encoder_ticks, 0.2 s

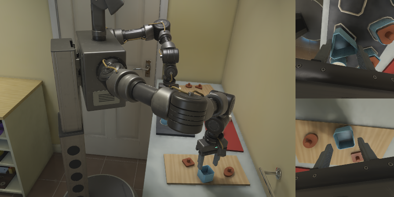R joints 120 73 -132 115 -75 2 38, 390 -505 943, 0 0 -100, -100 -2 0, 61. L joints 101 -2 -107 107 -70 6 87, 418 -6 941, 0 0 -100, 93 -37 0, 58. Torso joints 754. Base. Camera -113 -1131 1647, 30 82 -48, 95 -32 5
3419,2883,543,3357,1194,2073,2475,61,3199,2022,825,3261,1253,2112,3034,58,754,0,0,2048

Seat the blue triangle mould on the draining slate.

3406,2880,542,3351,1206,2067,2471,61,3190,2020,820,3258,1255,2104,3033,57,754,0,0,2048
